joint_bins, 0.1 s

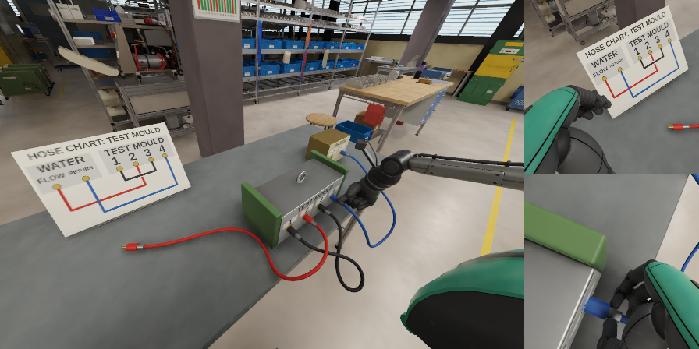R joints 37 101 -50 111 91 -53 97, 417 -425 881, 14 64 -76, 26 -76 -59, 5, tips 17 32 106, 18 59 108, 7 45 63, -10 43 56, -22 42 50. L joints 99 110 -68 125 107 -67 30, 386 362 1116, 4 -38 -92, -100 -9 0, 96, tips 15 12 123, 21 -106 124, 4 -106 126, -13 -106 122, -28 -105 102. Torso joints 249. Base. Camera 137 -31 1313, 73 -29 -62, -34 -94 4

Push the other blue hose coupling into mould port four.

128 128 128 128 128 128 128 37 128 127 128 128 131 128 128 128 131 128 128 130 128 127 130 128 128 128 128 128 128 128 255 128 128 128 128 128 128 128 128 128 128 128 128 128 128 128 128 128 128 128
